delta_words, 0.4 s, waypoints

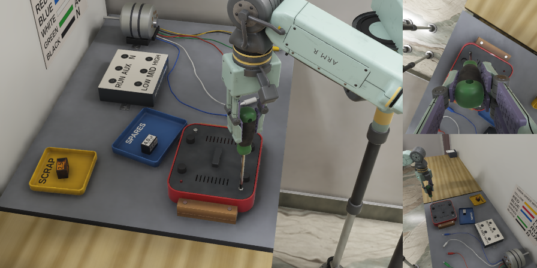R 82 664 736, 0 100 0, -95 0 -31, 31. Base. Camera 886, 0 68 73, 100 0 0

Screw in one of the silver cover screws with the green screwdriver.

R down 3 near 3 cw 52 close 30 B500500500
